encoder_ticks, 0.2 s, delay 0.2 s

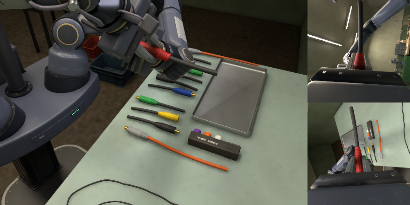R joints -17 28 18 72 3 64 33, 501 58 350, 15 63 -77, -1 -77 -63, 21. L joints 37 62 67 97 56 73 141, 421 18 384, -32 -73 60, -1 -63 -78, 20. Torso joints 478. Camera 776 -342 640, -42 62 -66, 82 57 1
1859,2363,2258,2869,2085,2773,2422,21,2467,2757,2809,3147,2689,2879,3658,20,478

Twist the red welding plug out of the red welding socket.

1864,2365,2261,2868,2093,2776,2419,31,2464,2757,2805,3139,2678,2897,3671,0,479
